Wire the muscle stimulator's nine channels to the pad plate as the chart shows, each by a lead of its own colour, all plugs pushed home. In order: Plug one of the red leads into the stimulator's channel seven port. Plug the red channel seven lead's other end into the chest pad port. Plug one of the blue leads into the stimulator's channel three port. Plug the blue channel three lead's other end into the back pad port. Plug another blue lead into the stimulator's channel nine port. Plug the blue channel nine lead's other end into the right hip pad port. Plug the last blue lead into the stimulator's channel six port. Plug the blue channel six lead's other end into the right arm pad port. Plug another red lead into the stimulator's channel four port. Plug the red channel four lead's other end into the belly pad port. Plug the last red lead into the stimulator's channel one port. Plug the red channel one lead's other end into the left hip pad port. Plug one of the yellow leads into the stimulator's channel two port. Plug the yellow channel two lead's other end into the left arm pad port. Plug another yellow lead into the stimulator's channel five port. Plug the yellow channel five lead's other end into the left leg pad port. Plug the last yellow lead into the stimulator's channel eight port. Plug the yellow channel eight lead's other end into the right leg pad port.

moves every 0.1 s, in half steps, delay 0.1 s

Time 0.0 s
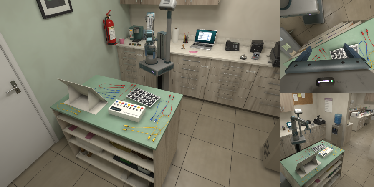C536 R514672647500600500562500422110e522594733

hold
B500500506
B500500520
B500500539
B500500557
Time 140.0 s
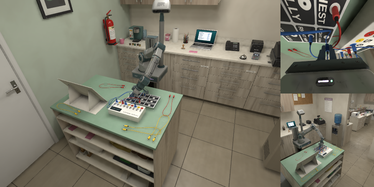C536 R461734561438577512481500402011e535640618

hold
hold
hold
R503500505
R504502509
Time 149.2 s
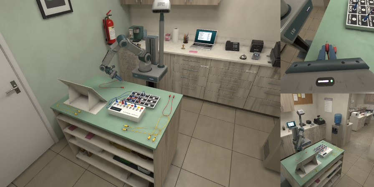C536 R432725636575566491491497400011e451623644

R455380504491446518500
R457384505491448524500
R463390504490448528500
R470394504489448530500
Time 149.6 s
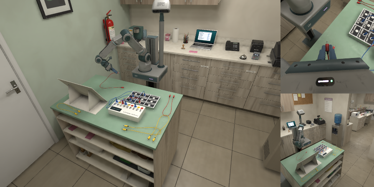C536 R424702637563577512528492404011e461613651

R477400502491448531500
R481404501496450530500
R487412501498450529500
R491422502501448527500
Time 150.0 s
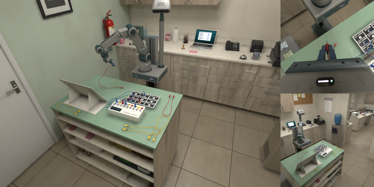C536 R420682638538589526561498420011e473604659

R494428500503446526500
R498428501505446526500
R500428500508448525500
R502428501512448524500
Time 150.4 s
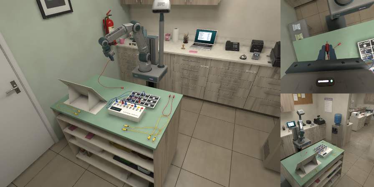C536 R419668638509592538584513448011e483599667

R502428499517448521500
R504430499519448520500
R506430500521450521500
R506430502523450521500
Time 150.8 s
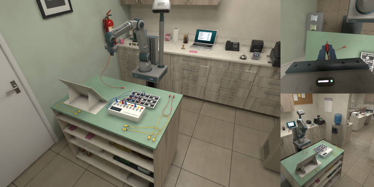C536 R420653638481586548594530484011e490596675

R504430499528452520500
R502432499530454519500
R501434498534456518500
R498434499536456519500
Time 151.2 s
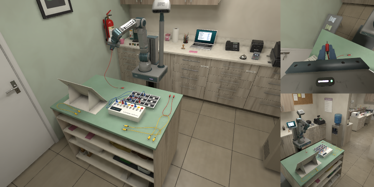C536 R420639638454571553588542521011e495595681

R496436499539458517500
R494434498541462518500
R492434500543466518500
R490430497545468517500
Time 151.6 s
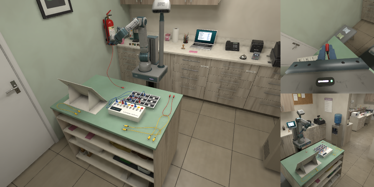C536 R419626637432549554573540556011e497594685

R482420499548472515500
R473406499548476515500
R465398499546486513500
R459398499543498510500
